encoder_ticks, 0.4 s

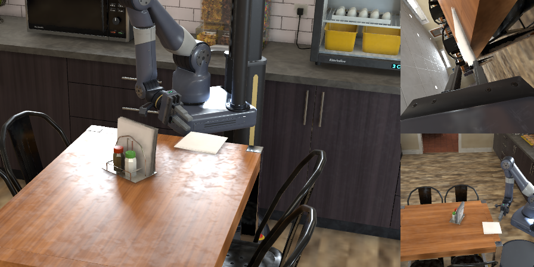R joints -20 51 132 94 74 -93, 199 278 31, -28 92 -28, 6 -27 -96, 29. Torso joints 446. Camera 1037 2112 846, -40 -83 -39, -91 42 3
1824,2632,3553,3113,2890,994,29,446

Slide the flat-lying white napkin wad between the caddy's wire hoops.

1847,2777,3501,3091,2993,898,26,446
